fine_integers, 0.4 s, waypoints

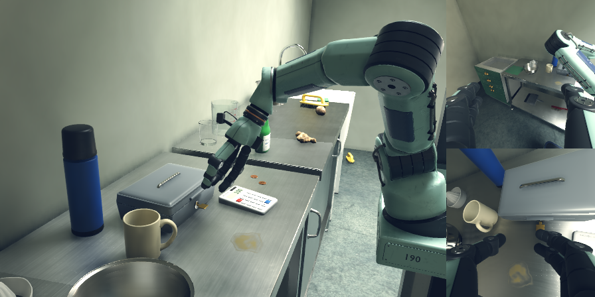R 247 -655 119, 35 -41 -84, -92 1 -39, 56, tips 0 -40 176, 15 38 178, -15 38 178. L 391 86 432, 46 -81 -36, -87 -49 1, 152, tips 0 92 177, 15 -91 178, -15 -91 178. Camera 1079 -315 516, -88 -34 -33, -36 93 2
24741,-65481,11944,20118,-22244,8739,5616,0,-4042,17630,1517,3825,17780,-1517,3823,17780,39085,8573,43214,19106,-11045,12989,15230,0,9205,17655,1517,-9064,17799,-1517,-9064,17799

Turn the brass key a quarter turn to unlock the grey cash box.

25605,-66145,11027,15469,-23542,5089,5618,0,-4015,17625,1517,3819,17767,-1517,3820,17767,39086,8558,43237,19092,-11047,12985,15230,0,9205,17655,1517,-9064,17799,-1517,-9064,17799
